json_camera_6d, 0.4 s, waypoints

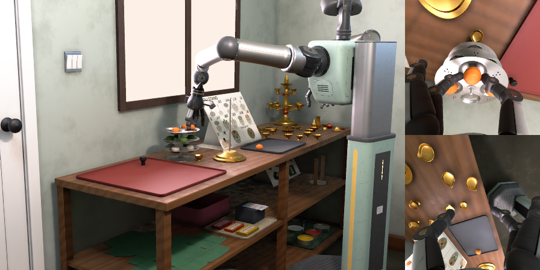R 641 -170 2892, 0 99 17, 64 13 -76, 69, tips 0 -44 145, 23 102 129, 0 43 146, -23 100 131. L -53 -43 2377, -19 95 25, -40 16 -90, 31, tips 0 25 145, 23 -87 140, 0 -24 146, -23 -94 136. Base. Camera 532, 0 -98 -17
{"right": {"position": [0.641, -0.170, 2.892], "rotation": [0.771, -0.111, 0.628, 0.637, 0.128, -0.760], "gripper": 0.069, "thumb": [0.000, -0.044, 0.145], "index": [0.023, 0.102, 0.129], "middle": [0.000, 0.043, 0.146], "ring": [-0.023, 0.100, 0.131]}, "left": {"position": [-0.053, -0.043, 2.377], "rotation": [0.899, 0.269, -0.346, -0.397, 0.164, -0.903], "gripper": 0.031, "thumb": [0.000, 0.025, 0.145], "index": [0.023, -0.087, 0.140], "middle": [0.000, -0.024, 0.146], "ring": [-0.023, -0.094, 0.136]}, "base": [0.000, 0.000, 0.000]}

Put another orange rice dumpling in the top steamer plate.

{"right": {"position": [0.641, -0.170, 2.892], "rotation": [0.771, -0.110, 0.628, 0.637, 0.128, -0.760], "gripper": 0.069, "thumb": [0.000, -0.044, 0.145], "index": [0.023, 0.102, 0.130], "middle": [0.000, 0.043, 0.147], "ring": [-0.023, 0.103, 0.128]}, "left": {"position": [-0.053, -0.043, 2.377], "rotation": [0.899, 0.270, -0.344, -0.395, 0.164, -0.904], "gripper": 0.037, "thumb": [0.000, 0.030, 0.145], "index": [0.023, -0.087, 0.141], "middle": [0.000, -0.028, 0.146], "ring": [-0.023, -0.095, 0.136]}, "base": [0.000, 0.001, 0.000]}
